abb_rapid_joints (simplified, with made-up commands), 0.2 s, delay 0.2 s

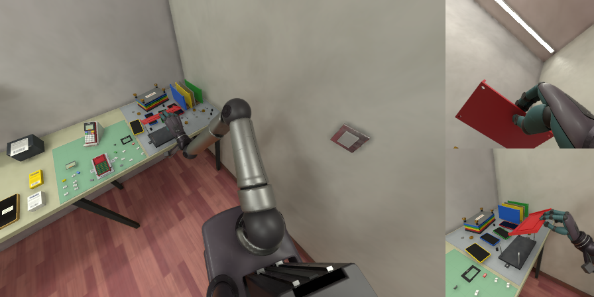R joints 5 68 34 95 -26 -92 -24, 677 260 1088, 92 37 -9, 8 4 100, 0, tips 15 39 124, 23 55 125, 6 54 126, -10 43 56, -22 42 51. Torso joints 723. Base. Camera 15 133 1600, 58 -17 -80, -28 -96 0
MoveAbsJ [4.7,67.6,34.4,94.9,-25.7,-91.7,-23.6], v10, fine, tool0;
g_MoveTo 0.0;
Set_thumb [15.1,39.4,124.0];
Set_index [23.1,54.5,125.3];
Set_middle [5.8,54.2,125.6];
Set_ring [-10.4,43.1,56.0];
Set_little [-22.0,41.8,50.8];
Set_torso [722.8];
Set_base [0.0,0.0,0.0];

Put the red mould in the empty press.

MoveAbsJ [3.7,70.2,33.7,91.8,-27.0,-93.5,-23.1], v80, fine, tool0;
Set_thumb [16.8,55.1,118.6];
Set_index [21.6,45.3,122.6];
Set_middle [6.0,45.5,121.2];
Set_ring [-10.7,42.6,55.8];
Set_little [-21.4,41.0,51.4];
Set_torso [721.3];
Set_base [0.2,0.1,0.0];
